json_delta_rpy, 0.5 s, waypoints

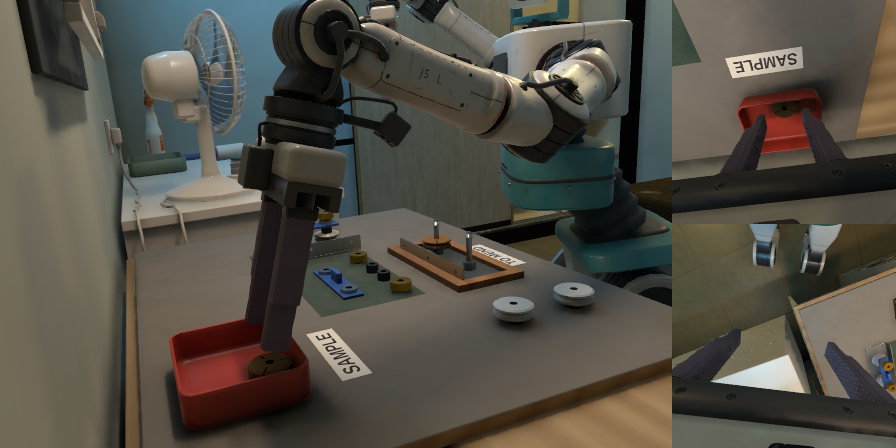R 373 8 253, 0 0 -100, 0 100 0, 128. L 447 746 69, 24 14 -96, -50 86 0, 54. Base. Camera 295 1189 273, 17 -95 -24, -98 -16 -8

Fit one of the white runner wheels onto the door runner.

{"right": {"position": {"x": -0.2, "y": 0.3, "z": 0.0}}, "left": {"position": {"x": -75.8, "y": -32.5, "z": 30.0}, "rotation": {"roll": 0.0, "pitch": 0.1, "yaw": -0.5}}, "base": {"forward": -0.5, "left": 0.0, "turn_left": 0.0}}
